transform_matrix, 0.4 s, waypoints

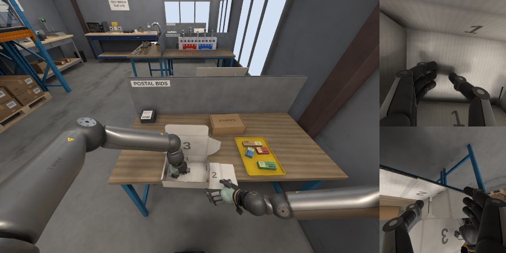R 440 -145 53, 56 43 -70, -62 78 -2, 80, tips 0 -49 145, 23 49 146, 0 49 147, -23 49 146. L 543 42 26, 19 -4 -98, -3 -100 3, 23, tips 0 21 145, 23 -21 146, 0 -20 146, -23 -20 146. Base. Camera 135 -4 745, 75 -2 -66, -3 -100 0
right matrix: -0.540 -0.624 0.565 0.440 -0.451 0.781 0.431 -0.145 -0.710 -0.022 -0.704 0.053; gripper: 0.080; thumb: 0.000 -0.049 0.145; index: 0.023 0.049 0.146; middle: 0.000 0.049 0.147; ring: -0.023 0.049 0.146
left matrix: 0.981 -0.025 0.195 0.543 -0.018 -0.999 -0.038 0.042 0.195 0.034 -0.980 0.026; gripper: 0.023; thumb: 0.000 0.021 0.145; index: 0.023 -0.021 0.146; middle: 0.000 -0.020 0.146; ring: -0.023 -0.020 0.146
base: 0.000 0.000 0.000

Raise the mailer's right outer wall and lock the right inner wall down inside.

right matrix: -0.442 -0.569 0.694 0.422 -0.346 0.821 0.454 -0.170 -0.828 -0.040 -0.559 0.046; gripper: 0.072; thumb: 0.000 -0.047 0.145; index: 0.023 0.043 0.146; middle: 0.000 0.043 0.147; ring: -0.023 0.043 0.146
left matrix: 0.978 -0.026 0.207 0.542 -0.016 -0.999 -0.052 0.044 0.208 0.048 -0.977 0.014; gripper: 0.024; thumb: 0.000 0.022 0.145; ring: -0.023 -0.036 0.152
